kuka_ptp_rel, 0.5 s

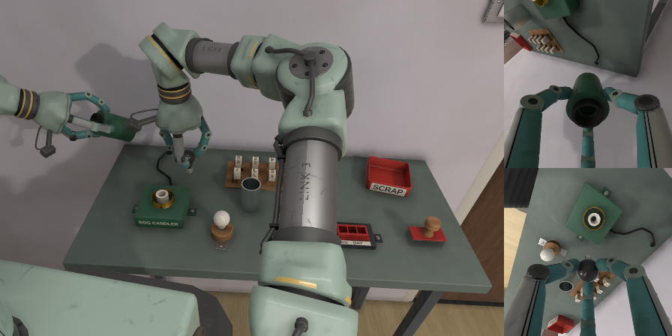R joints 112 5 -105 78 -101 98 -149, 531 27 164, 8 -3 -100, 98 15 8, 29, tips 0 -22 146, 19 11 146, -19 11 146. L joints 49 50 -25 102 -124 82 126, 606 259 163, 59 -57 -57, -17 61 -77, 52, tips 0 34 146, 30 -17 146, -29 -17 146. Torso joints 271. Camera -43 -192 641, 76 10 -64, 16 -99 4

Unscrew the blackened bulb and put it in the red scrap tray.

R: PTP_REL {A1 1.03, A2 12.13, A3 -3.84, A4 7.91, A5 -9.31, A6 -3.41, A7 19.37}
R: GRIP(13.6)
L: PTP_REL {A1 -0.11, A2 0.08, A3 0.11, A4 -0.02, A5 0.13, A6 -0.05, A7 -0.09}
L: GRIP(37.0)
